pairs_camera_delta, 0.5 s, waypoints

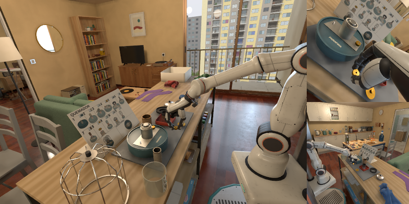R 137 150 943, 8 91 41, -94 -6 33, 17, tips 21 45 177, 34 83 178, 9 85 178, -14 58 81, -31 59 73. Camera 1426, -8 -91 -40

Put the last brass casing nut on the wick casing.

position x=-86 y=-47 z=-75 rotation rx=-1.0 ry=-9.2 rz=-4.3 grip=-14 thumb thumb_x=+1 thumb_y=+13 thumb_z=-4 index index_x=-1 index_y=-6 index_z=-2 middle middle_x=-1 middle_y=-7 middle_z=-3 ring ring_x=-1 ring_y=+3 ring_z=-2 little little_x=+0 little_y=+1 little_z=-2
